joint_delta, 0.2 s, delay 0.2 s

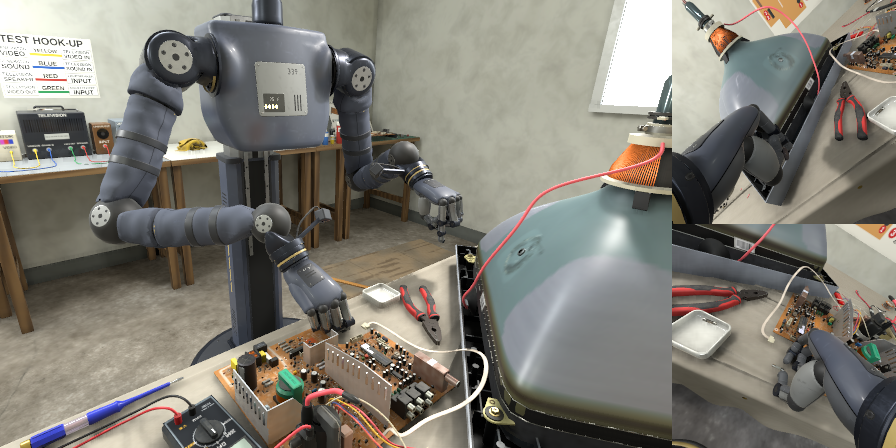R joints 12 28 -44 109 10 -60 50, 465 -75 696, 1 24 -97, 99 11 4, 4, tips 18 33 106, 18 62 108, 6 43 74, -10 40 66, -21 39 60. L joints -17 18 -5 135 3 -61 15, 435 225 802, 32 1 -95, -95 5 -32, 0, tips 21 -44 80, 18 -47 124, 6 -44 75, -10 -40 66, -22 -39 60. Torso joints 645. Base. Camera 955 -409 1108, -78 53 -34, 55 83 2

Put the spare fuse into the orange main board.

R500499500498499502500496t500504500i501491500m500500500r500500500l500500500 L501500500500500500500501t500500500i500500500m500501500r500500500l500500500
